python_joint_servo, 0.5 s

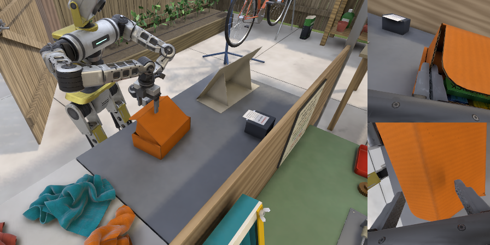R joints 99 33 -102 101 99 -83 -17, 425 -112 991, -6 1 -100, 99 -11 -6, 84. L joints 64 17 -124 109 -27 -100 121, 438 31 901, 99 -9 -13, -8 -100 4, 2. Torso joints 450. Base. Camera 972 -863 1659, -34 69 -64, 90 44 0
right.servo_j([1.725, 0.579, -1.779, 1.771, 1.728, -1.441, -0.296])
right.gripper.move(0.084)
left.servo_j([1.123, 0.289, -2.166, 1.905, -0.477, -1.749, 2.104])
left.gripper.move(0.002)
torso.move(0.450)
base.move(0.000, 0.000, 0.000)

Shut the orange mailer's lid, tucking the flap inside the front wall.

right.servo_j([1.652, 0.563, -1.799, 1.727, 1.692, -1.401, -0.322])
left.servo_j([1.114, 0.296, -2.154, 1.905, -0.483, -1.741, 2.096])
left.gripper.move(0.016)
torso.move(0.449)
